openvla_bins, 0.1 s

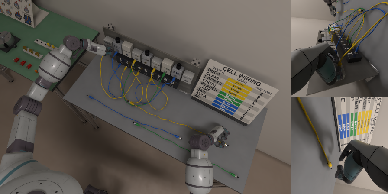R 494 270 1225, 72 55 42, 46 -83 31, 7, tips 24 39 133, 27 78 136, 8 54 93. L -250 -330 1332, 38 -37 85, -88 -43 21, 0, tips 24 -44 133, 29 -73 135, 9 -56 79. Base. Camera 1279, 0 -42 -91

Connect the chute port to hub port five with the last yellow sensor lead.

130 133 135 128 129 130 14 128 128 128 128 128 128 128 128 128 128 128 128 128 128 128 0 128 128 128 128 128 128 128 128 128 128 128 128
